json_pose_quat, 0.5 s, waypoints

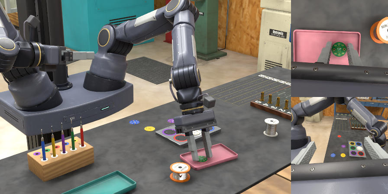R 379 -161 293, -2 98 -19, 99 5 14, 110. L 674 46 20, 42 -10 -90, -24 -97 0, 34. Camera 1464 -813 657, -72 59 -37, 64 77 -1
{"right": {"position": [0.379, -0.161, 0.293], "rotation": [0.421, -0.498, -0.588, -0.478], "gripper": 0.110}, "left": {"position": [0.674, 0.046, 0.020], "rotation": [0.026, 0.968, -0.118, 0.221], "gripper": 0.034}}

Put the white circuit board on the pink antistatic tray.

{"right": {"rotation": [0.420, -0.498, -0.588, -0.479]}, "left": {"position": [0.673, 0.047, 0.022], "rotation": [0.027, 0.967, -0.122, 0.221], "gripper": 0.049}}
